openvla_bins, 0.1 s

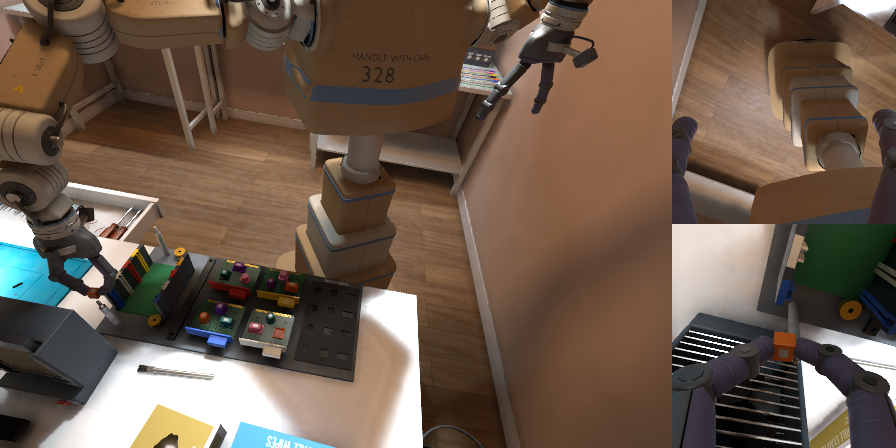R -466 125 590, -10 79 60, 99 1 15, 10, tips 0 -14 145, 0 13 146. L 351 -228 615, -11 68 72, -92 21 -33, 126, tips 0 75 146, 0 -74 147. Base. Camera 689, 11 -68 -72

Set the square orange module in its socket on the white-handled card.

145 129 128 128 130 129 0 128 128 128 128 128 128 128 128 128 128 128 128 255 128 128 128 128 128 128 128 128 128
